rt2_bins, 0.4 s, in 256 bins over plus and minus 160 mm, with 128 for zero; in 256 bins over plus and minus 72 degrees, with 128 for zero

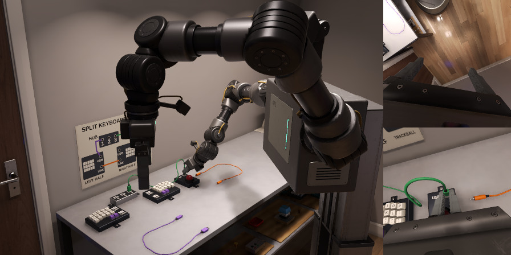R 393 -615 51, 48 -52 -71, -73 -68 0, 12. L 534 348 494, 0 0 -100, 0 100 0, 110. Base. Camera 487 1058 816, -7 -95 -30, -100 7 0

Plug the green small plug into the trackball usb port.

0 128 129 116 128 128 128 255 128 128 128 128 128 128 0 128 128 128
